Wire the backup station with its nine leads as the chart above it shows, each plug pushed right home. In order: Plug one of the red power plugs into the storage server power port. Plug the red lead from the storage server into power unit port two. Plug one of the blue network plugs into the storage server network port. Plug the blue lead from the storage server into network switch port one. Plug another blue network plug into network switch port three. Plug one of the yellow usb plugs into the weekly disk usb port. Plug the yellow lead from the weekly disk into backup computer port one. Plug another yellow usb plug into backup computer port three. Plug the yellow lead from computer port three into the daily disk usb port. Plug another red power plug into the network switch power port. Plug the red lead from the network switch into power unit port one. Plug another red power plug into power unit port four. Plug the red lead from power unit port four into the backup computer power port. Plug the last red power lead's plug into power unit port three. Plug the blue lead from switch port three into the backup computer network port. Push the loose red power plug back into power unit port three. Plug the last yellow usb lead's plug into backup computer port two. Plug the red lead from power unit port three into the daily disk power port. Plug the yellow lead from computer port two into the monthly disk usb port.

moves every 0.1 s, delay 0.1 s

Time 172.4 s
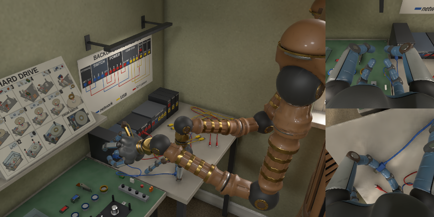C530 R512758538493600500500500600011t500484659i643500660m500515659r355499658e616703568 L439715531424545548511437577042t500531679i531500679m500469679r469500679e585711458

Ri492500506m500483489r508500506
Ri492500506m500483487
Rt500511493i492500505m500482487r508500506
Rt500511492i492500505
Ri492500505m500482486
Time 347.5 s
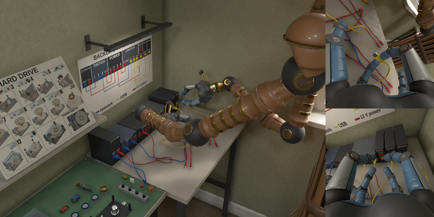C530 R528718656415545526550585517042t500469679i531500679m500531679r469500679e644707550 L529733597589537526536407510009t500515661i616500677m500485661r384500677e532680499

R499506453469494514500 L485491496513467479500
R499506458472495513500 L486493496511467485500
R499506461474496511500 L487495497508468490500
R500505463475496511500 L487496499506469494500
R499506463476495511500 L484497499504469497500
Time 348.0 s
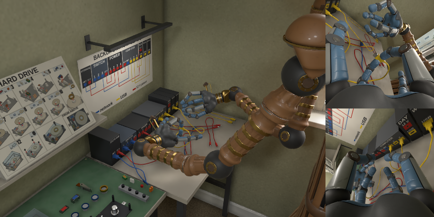C530 R527721631404528499527592471042t500469679i531500679m500531679r469500679e638702535 L519728597563503578502400502009t500515661i616500677m500486661r384500677e558702478

R499507463476495511500e489492485 L482497499502468499500
R499506464476496511500e488491485 L480495500501470500500
R499505466477496510500e490492487 L479492500501475501500
R499504474483496508500 L482492501501484501500
R500503483489497505500 L487493501500491500500
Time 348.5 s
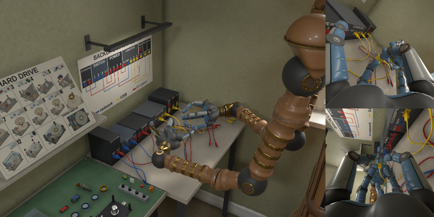C530 R526723610401504485513575435042t500469679i531500679m500531679r469500679e633698526 L506726598517500599500400500009t500515661i616500677m500486661r384500677e582709473

R500502492494498502500 L493495501
hold
R501499500500500500500 L501498500501499501500
hold
L502499500
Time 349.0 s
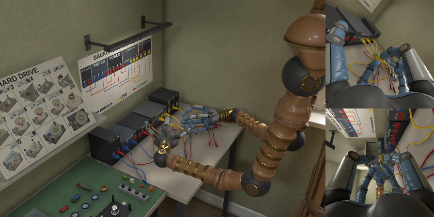C530 R526724607402500483512570430042t500469679i531500679m500531679r469500679e632697526 L503724598511499599500400499009t500515661i616500677m500486661r384500677e583710473

hold
hold
L502499501
R502500501
hold
hold
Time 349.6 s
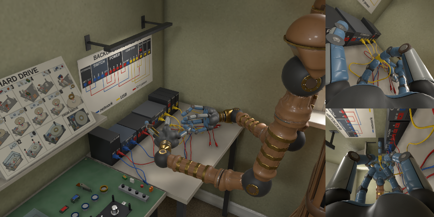C530 R526724607402500483512570430042t500469679i531500679m500531679r469500679e632697526 L503724598511499599500400499009t500515662i616500677m500485661r384500677e583710473

hold
R498499497501500500500t500506500i494500500m500495500r504500500
R494499493
R489499488501500500500r504500500
R484499485502500500500t500504500i495500500m500495500r505500500
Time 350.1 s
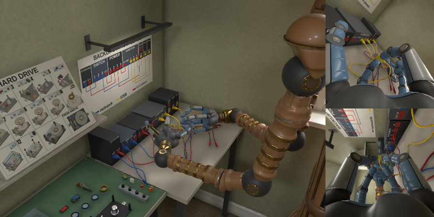C530 R523724605402500483513571431033t500475679i526500679m500527679r472500679e632697524 L503724598511499599500400499009t500515662i616500677m500485661r384500677e583710473

R480500484m500496500
R478500484502501500500t500503499i495500498m500496499r503500499e492494494
R481499488t500507497i490500495m500492496r508500496e491494495
R485499492t500500499i500500499m500499500r501500500
R491499496t500498501i502500501
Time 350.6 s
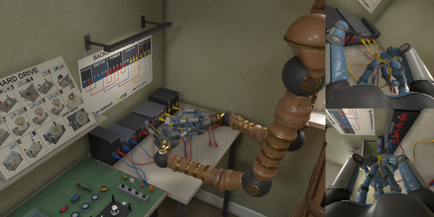C530 R511724597401501483512573433019t500481677i518500676m500520677r480500677e629694521 L503724598511499599500400499009t500515662i616500677m500485661r384500677e583709473

R496499498
hold
hold
Rt500503500i498500501m500498501r502500501
Rt500505499i496500500m500496500r504500500
Rt500506500i495500500m500495500r505500500
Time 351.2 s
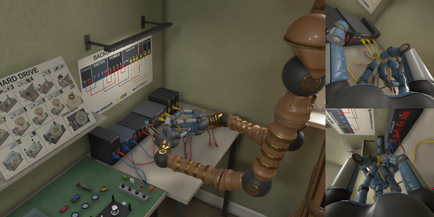C530 R510724597401501483512573433024t500478679i522500679m500522679r478500679e628694521 L503724598511499599500400499009t500515662i616500677m500485661r384500677e583709473

Rt500505500i494500500m500494500r506500500
Rt500504500i495500500m500495500r505500500
Rt500505500i495500500m500494500r505500500
Rt500505500i494500500m500494500r506500500
Rt500500499i499500500m500494500r506500500
